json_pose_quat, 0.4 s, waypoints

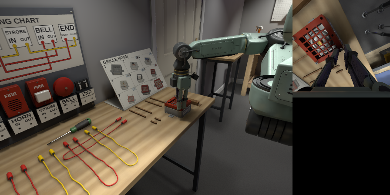R 586 -35 77, 0 1 -100, -94 33 1, 17. Base. Camera 131 483 449, 73 -52 -44, -60 -80 -6
{"arm": {"position": [0.586, -0.035, 0.077], "rotation": [0.000, 0.578, -0.816, -0.003], "gripper": 0.017}, "base": [0.000, 0.000, 0.000]}

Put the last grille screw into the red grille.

{"arm": {"position": [0.617, -0.078, 0.093], "rotation": [0.001, 0.811, -0.585, -0.002]}}
